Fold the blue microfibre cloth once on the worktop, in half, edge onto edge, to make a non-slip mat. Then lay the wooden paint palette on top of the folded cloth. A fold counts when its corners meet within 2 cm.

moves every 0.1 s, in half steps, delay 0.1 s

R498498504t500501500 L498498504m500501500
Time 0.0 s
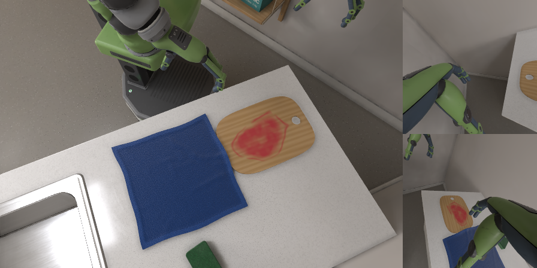C570 R493630331500600500593500462118t515472641i523610644m506610644e400571403 L585641388500600500407500538118t515527641i523390644m506390644e519578485

R491502496500504500500t500506502i500494500m500494500 L488500492497502501500t500495502i500506500m500506500
R482510482500508500500t500511502i500488500m500488500 L471506473496506503500t500489502i500512500m500512500
R468520465500516500500t500511504i500488500m500488500 L449512449493512505500t500489501i500512500m500512500
R457530451502522501500t500512501i500488500m500488500 L429518426490518506500t500492503i500512500m500512500
R451536441502526501500t500509499i500488500m500488500 L417522414488520507500t500489500i500512500m500512500
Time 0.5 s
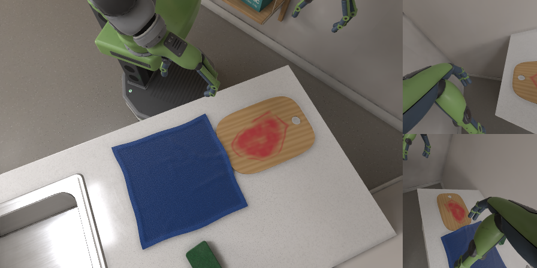C570 R489633326500600500590501456095t515486645i523596644m506596644e401571403 L578643380497600497410499543097t515516644i523404644m506404644e519578482

R448536437501528503500t500505498i500488500m500488500 L410524406485522508500t500486501i500512500m500512500
R445538434501528503500t500505500i500488500m500488500 L408524405484522510500i500512500m500512500
R445536434499530502500t500506501i500488500m500488500 L411526404486522511500t500496500i500512500m500512500
R445538434499530502500i500488500m500488500 L411524404487522509500i500512500m500512500
R446538436499528502500t500507499i500489500m500488500 L411526404487522509500t500496498i500511500m500511500
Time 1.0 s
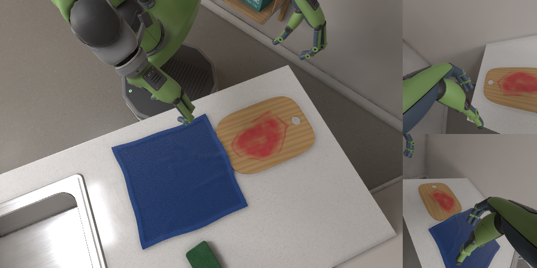C570 R478641312499600502579502438066t515495644i523576644m506576644e404570402 L560648360490599489417498556064t515504645i523424644m506424644e518582474

R446538436502528501500t500507501i500495500m500495500 L408524405485522508500t500495500i500505500m500505500
R444538436502528501500t500510502i500496500m500496500 L408526405484522510500t500490501i500504500m500504500
R445538434501528503500t500512502 L411526404484522510500t500488502
R445540434501530503500t500511501 L411528404486522511500t500493501i500501500m500501500
R447542435501528503500t500502500i500497499m500498499 L414528403487520509500t500494501i500505499m500503499
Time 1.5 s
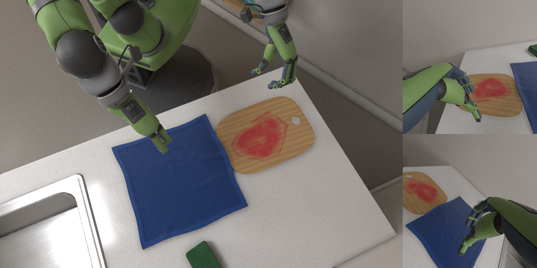C570 R467649298498600504565504424044t515510647i523568644m506569644e410569397 L540654339481596482428499569044t515491646i523432644m506431644e517589462

R447544435499528502500t500509501i499492498m500496499 L414530403487520509500t500498500i500500499m501500500
R448546437499528502500t499500500i500501500m500501500 L414534401485520508500t500497500i500501500m500501500
R448548437499528502500t500508501i500498500m500499500 L416536402485520508500t500489501i499505499m500503499
R451552436501528503500t500499499i501505501m500502500 L418542403485520508500t499498500i500499501m500499500
R451558436502526501500m500501500 L421546402487520509500
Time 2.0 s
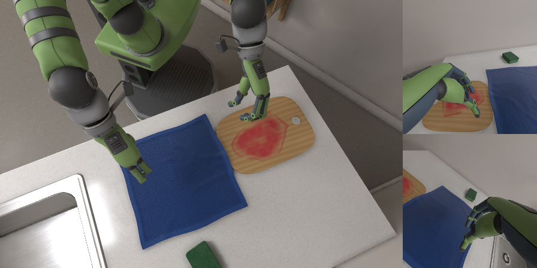C570 R457660284498600505548505413035t515516647i523565643m506567643e416569388 L522661318472593477438501579033t515483647i523436643m506434643e514602448

R456568439500524500500 L431560404487518509500t500504499
R462582446499520502500t500499500i500501500 L445572407489516508500i500498500
R474588457499516502500 L467584422491512505500
R487590472 L488588441
R497578483 L501578461
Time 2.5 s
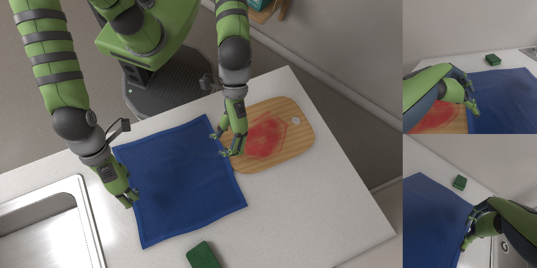C570 R450676273498600506536506407040t515513646i523568644m506568643e423572374 L512676300465590474447504585039t515486646i523431644m506432643e511624433

R502564492 L508564475
R502542496 L505542485
R500522500
hold
hold
